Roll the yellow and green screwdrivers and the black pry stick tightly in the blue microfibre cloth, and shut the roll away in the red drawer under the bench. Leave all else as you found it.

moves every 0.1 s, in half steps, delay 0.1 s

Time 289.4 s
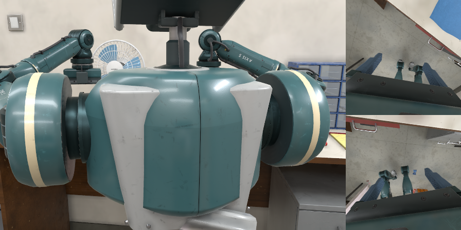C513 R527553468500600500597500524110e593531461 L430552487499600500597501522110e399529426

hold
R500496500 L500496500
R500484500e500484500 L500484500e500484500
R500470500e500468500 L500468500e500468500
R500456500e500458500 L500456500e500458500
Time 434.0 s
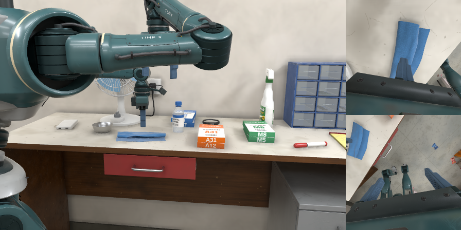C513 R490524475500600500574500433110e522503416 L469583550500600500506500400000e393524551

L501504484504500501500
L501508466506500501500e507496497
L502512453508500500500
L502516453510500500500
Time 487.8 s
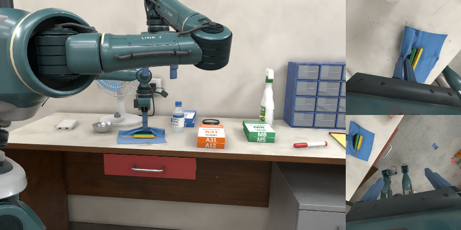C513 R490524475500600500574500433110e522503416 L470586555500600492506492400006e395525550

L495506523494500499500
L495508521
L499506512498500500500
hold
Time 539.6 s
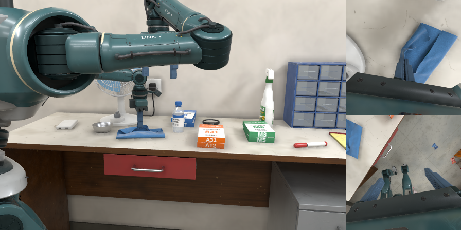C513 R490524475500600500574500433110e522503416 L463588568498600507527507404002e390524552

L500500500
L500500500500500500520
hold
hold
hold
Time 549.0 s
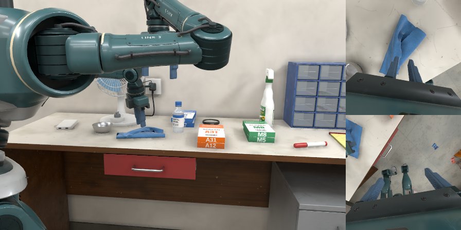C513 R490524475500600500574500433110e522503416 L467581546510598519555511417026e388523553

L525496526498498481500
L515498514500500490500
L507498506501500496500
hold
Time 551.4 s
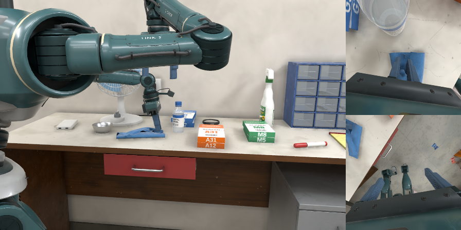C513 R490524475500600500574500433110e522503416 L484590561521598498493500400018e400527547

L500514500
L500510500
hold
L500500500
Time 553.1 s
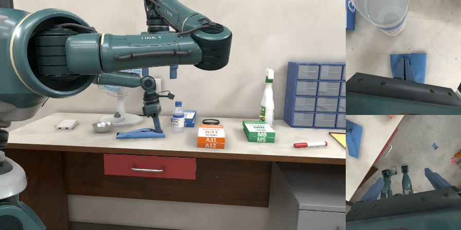C513 R490524475500600500574500433110e522503416 L485593561521598498493500400002e400528546

hold
hold
hold
L500484500502498500500
L500468500504496501500
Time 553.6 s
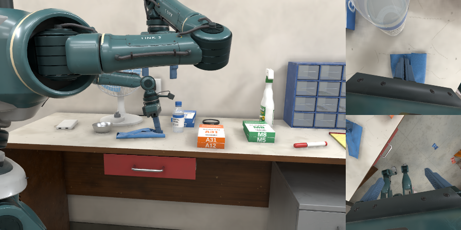C513 R490524475500600500574500433110e522503416 L485592561521598499493500400002e400528546

L500458498504496499500
L501456496506496499500
L502456490508494502500
L501460484510490502500
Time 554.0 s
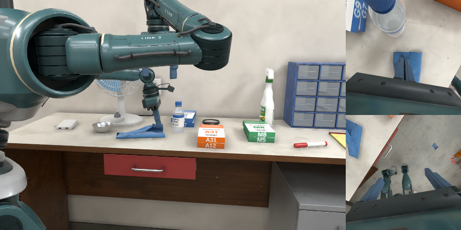C513 R490524475500600500574500433110e522503416 L485583561521598504496505400002e399525548

L505466479514490503500
L504474472515490505500
L508486465515490505500
L506500464515490507500e523484487
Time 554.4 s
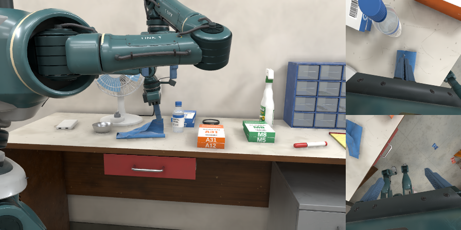C513 R490524475500600500574500433110e522503416 L485577555517597515504515401002e400520548

L505506466513490507500e528490484
L506506471511492506500
L502506482
L501502494502498500500
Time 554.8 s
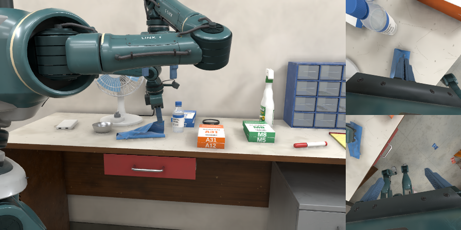C513 R490524475500600500574500433110e522503416 L487578548512596525509524403002e405519545

hold
hold
L501508486505498505500
L502516474508496508500
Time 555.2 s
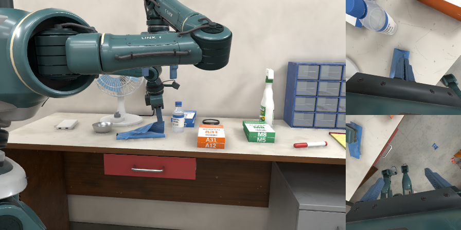C513 R490524475500600500574500433110e522503416 L487578548511596526510525404002e406519545

L503518468510494508500
L503518470512492509500
L502520472512492511500
L504520474510494510500
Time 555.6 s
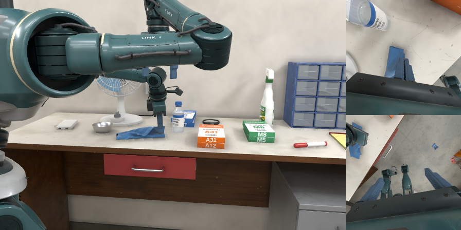C513 R490524475500600500574500433110e522503416 L487582541503594534513533407002e412520540

L503522478510494508500
L502522480510492508500
L501524484507494508500
L501524488505496505500
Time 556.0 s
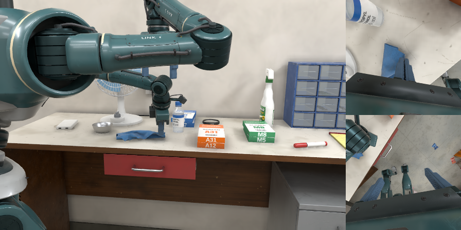C513 R490524475500600500574500433110e522503416 L488587537495591540515541410002e418522532

L499524494
L501522496
L500512498
hold
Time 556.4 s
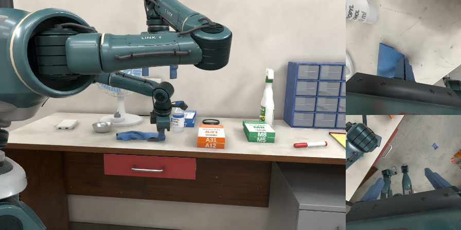C513 R490524475500600500574500433110e522503416 L488591536493591542515542411002e420525529

L500500500
hold
L500500500500500500522
hold
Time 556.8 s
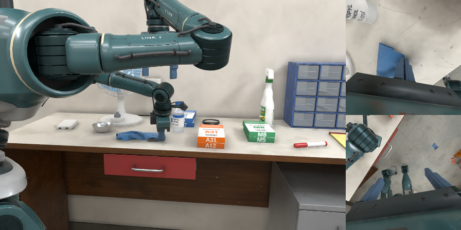C513 R490524475500600500574500433110e522503416 L488592535493591542515542411002e420525529

hold
hold
hold
hold
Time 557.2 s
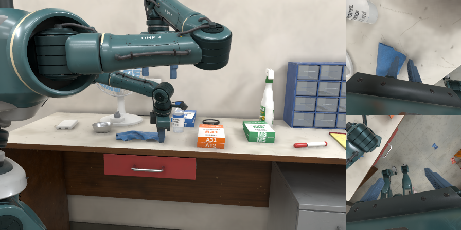C513 R490524476500600500574500433110e522503416 L488591536493590542515543411024e420525529

L501500496
L502486492494500499500
L500472490490500498500
L496462491490500498500
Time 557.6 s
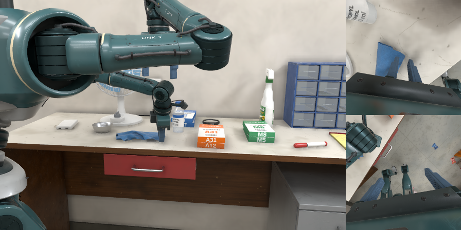C513 R490524475500600500574500433110e522503416 L488590535493591540515541410024e420525529

L490464488488500499500e489478520
L473472492488500499500
L454482494488500497500
L442492495488500497500
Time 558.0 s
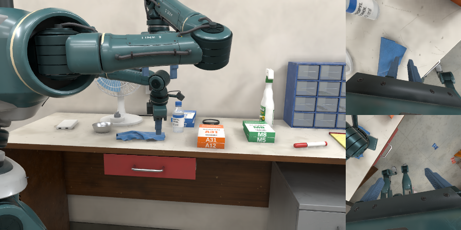C513 R490524475500600500574500433110e522503416 L484583532495595532516532407024e416521535

L436496494488500499500
L434496494488500499500
L433498496488498499500
L435498498486498499500
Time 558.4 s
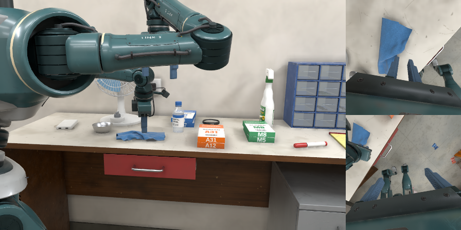C513 R490524475500600500574500433110e522503416 L470582531497597523516524404024e404522545

L437496496486500499500
L446498496490500500500e447496527
L460498497494500501500
L480498500496500499500
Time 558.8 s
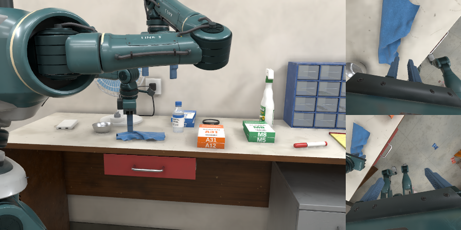C513 R490524475500600500574500433110e522503416 L457581530498599515517515403024e391522552

hold
hold
L500500500
L498502500500498502500
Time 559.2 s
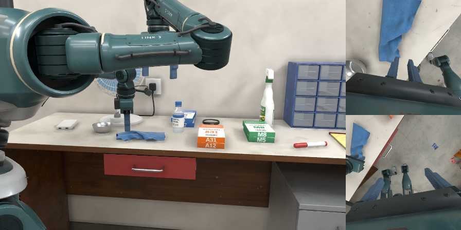C513 R490524475500600500574500433110e522503416 L456581530498599514517514402024e388522554

L497504503498488502500
L496506507494476499500
L494508511491464496500
L493512513489458495500
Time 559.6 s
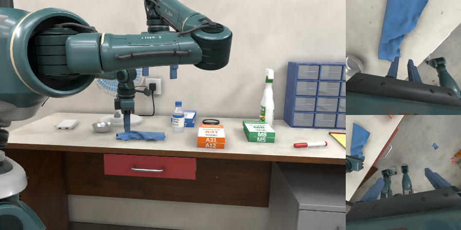C513 R490524475500600500574500433110e522503416 L455582531497599510529511405024e387523554

L493512513489458495500
L491510512491458496500
L494508511493466496500
L496508507495476497500
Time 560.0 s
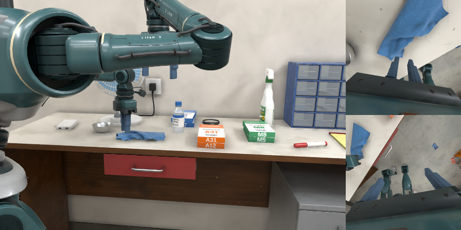C513 R490524475500600500574500433110e522503416 L453584534498600502557502418024e382526555

L497504503498486498500
hold
hold
hold
L500516498500508500495
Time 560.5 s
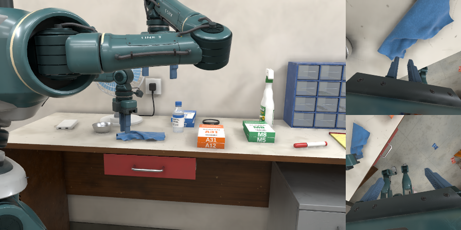C513 R490524475500600500574500433110e522503416 L453585534500600500564500423024e380528555

L498530498500514500500
L498532498500514500496
L500526498500508500500
L500524498500504500500
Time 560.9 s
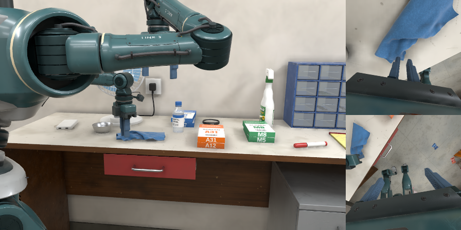C513 R490524475500600500574500433110e522503416 L453590534500600500558500419018e380530554

L500520500
L500512500
hold
hold
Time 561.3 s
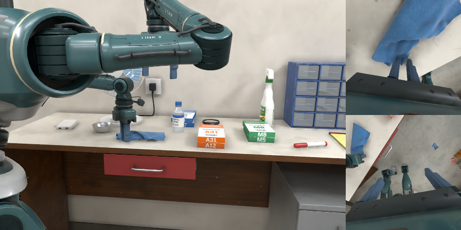C513 R490524475500600500574500433110e522503416 L453594534500600500557500418018e380531554

L500502500500500500495
hold
L500500500498500500495
L500500500498500500496
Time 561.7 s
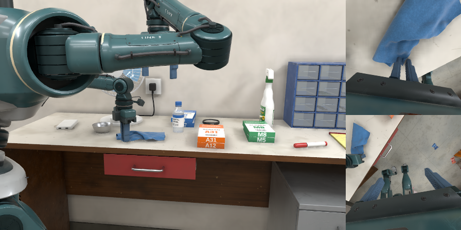C513 R490524475500600500574500433110e522503416 L453594534500600500557500418013e380531554

L500502500
L500502500500500500497
hold
L500500500500500500497
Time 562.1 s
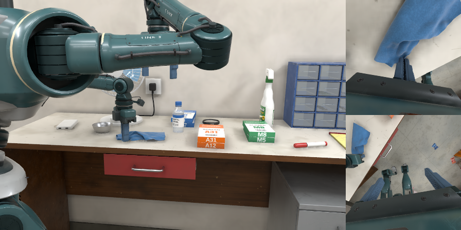C513 R490524475500600500574500433110e522503416 L453594534500600500557500418003e380532554

hold
hold
L500500500500500500505
hold
hold
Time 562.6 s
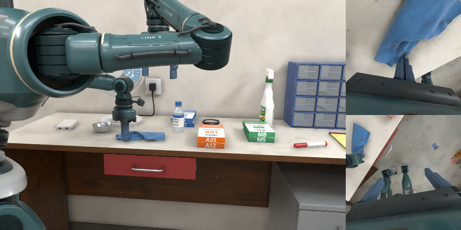C513 R490524475500600500574500433110e522503416 L453594534500600500557500418002e380532554

hold
hold
L498490498507506504500
L497480497514512509500e522478501
L497474497518514512500
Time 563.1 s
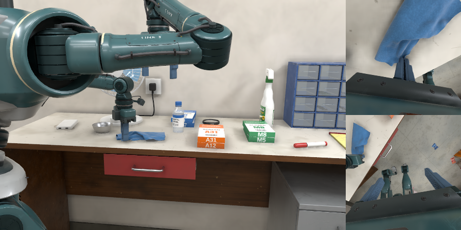C513 R490524476500600500574500433110e522503416 L453592534498600504554504416002e381531554

L495474497518514510500
L492480492516518510500
L488486489515522507500
L488492487515524507500
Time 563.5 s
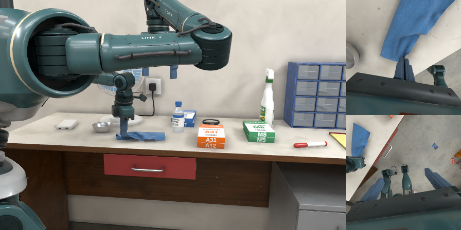C513 R490524475500600500574500433110e522503416 L451587533492598517543519411002e386526553

L489494485513526505500
L489496485511524505500
L490496488509518504500
L493498494507510504500
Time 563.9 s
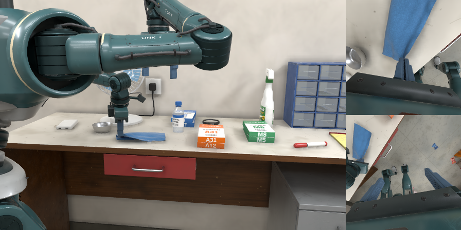C513 R490524475500600500574500433110e522503416 L449586530492596528525529408002e388525553

L498498498502504500500
L500500500
hold
hold
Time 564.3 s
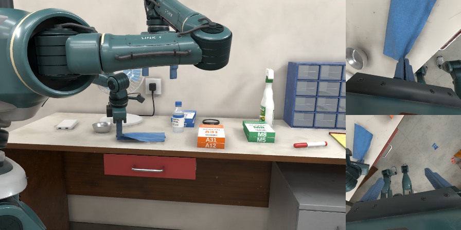C513 R490524475500600500574500433110e522503416 L448586529493595530522531407002e389524553

L500508498502502500500
L501516494504506501500
L501520494504506501500
L499520494502506500500
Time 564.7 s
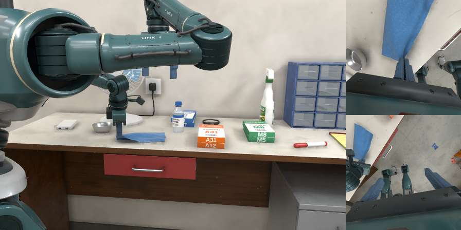C513 R490524475500600500574500433110e522503416 L448588528493595532520532407002e389525552

L499520496502506500500
L499518496502506500521
L501512496502504500500
L500504498
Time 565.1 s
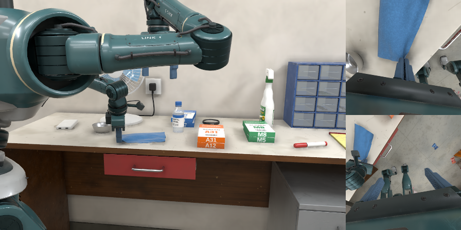C513 R490524475500600500574500433110e522503416 L448592528494594533516534407002e390527552

hold
hold
hold
L500498498
L503484495496500499500
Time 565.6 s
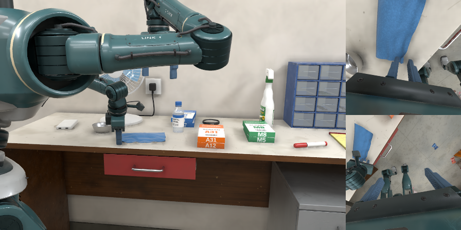C513 R490524475500600500574500433110e522503416 L448592527494594534516534407023e390527551

L508468492490500498500e499480506
L517464496486500497500
L528470502484500497500
L544480516482500498500
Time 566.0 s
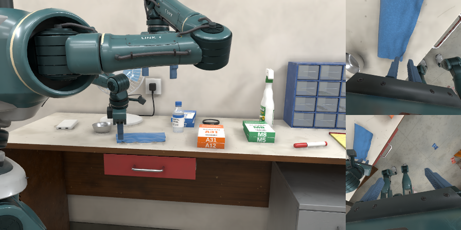C513 R490524475500600500574500433110e522503416 L451586526496596526516527405023e390524552

L558490525480500498500
L564496526480500496500
L562498526480500496500
L552498524482500496500
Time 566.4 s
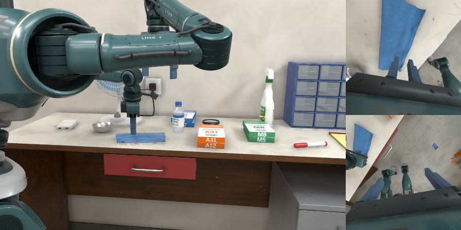C513 R490524475500600500574500433110e522503416 L463584531498599512517512402023e393524551

L541498519486500497500
L522498511
L507500504498500498500
hold
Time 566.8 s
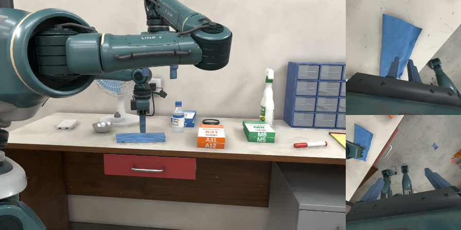C513 R490524475500600500574500433110e522503416 L470584534499600503517504401023e397524549

hold
L500500500500500500477
hold
hold
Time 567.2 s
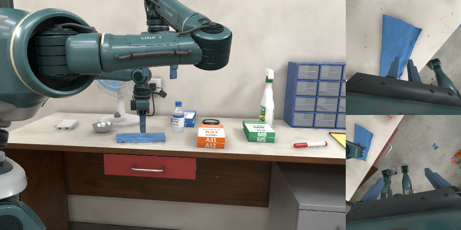C513 R490524475500600500574500433110e522503416 L470584534500600503517503401023e397524549

hold
hold
hold
L500502500
L503512505504500501500
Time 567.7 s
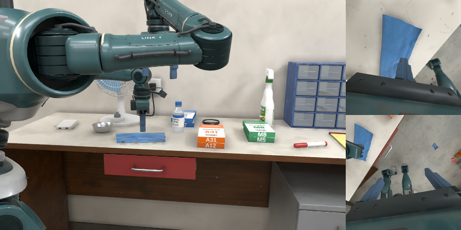C513 R490524475500600500574500433110e522503416 L470584534500600503517503401000e397524549

L504524509506500501500
L504526509504500501500
L503522507502500500500
L502522502502500500500
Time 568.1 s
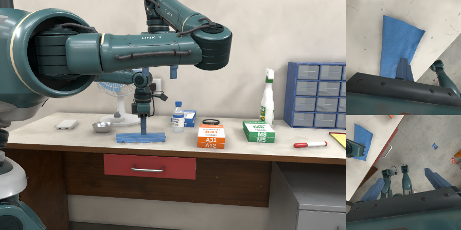C513 R490524475500600500574500433110e522503416 L471587536499600506517506402000e398526548

L500522500
L500520500
L500518502
L500512500
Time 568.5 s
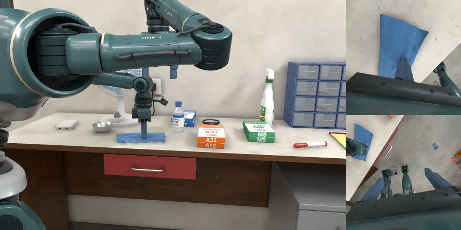C513 R490524475500600500574500433110e522503416 L471592536499600507517507402000e398528547

hold
hold
L500500500500500500523
hold
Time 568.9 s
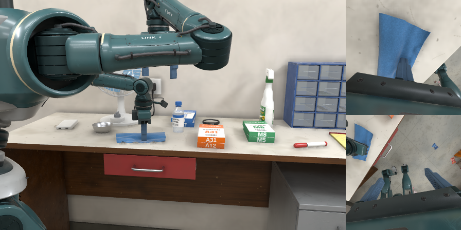C513 R490524475500600500574500433110e522503416 L471594536499600507517507402000e398529547

hold
hold
hold
hold
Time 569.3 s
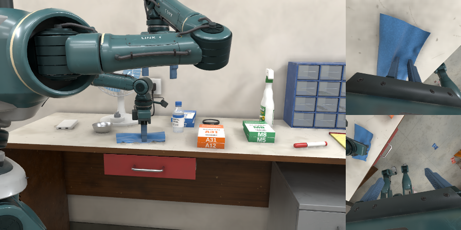C513 R490524475500600500574500433110e522503416 L471593536499600507517507402023e398529547

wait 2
L500486500496500499500e501488504
L500470500494500499490
L500462510492500498490
L497466522490500498480
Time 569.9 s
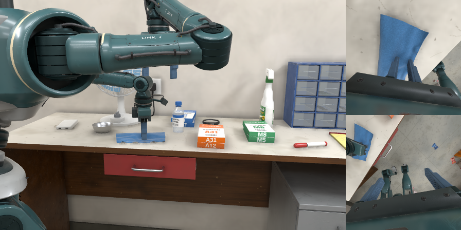C513 R490524476500600500574500433110e522503416 L471590536499600505517505402020e398527548

L495484534
L494506536
L495520523
L497524514
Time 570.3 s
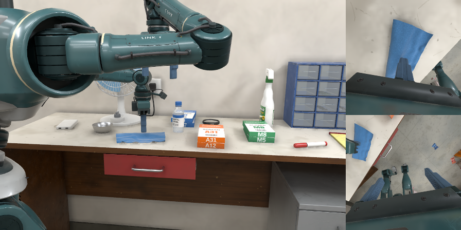C513 R490524475500600500574500433110e522503416 L470587542500600500517500401000e395525550

L497518516
L497506524
L496502528
L496502530
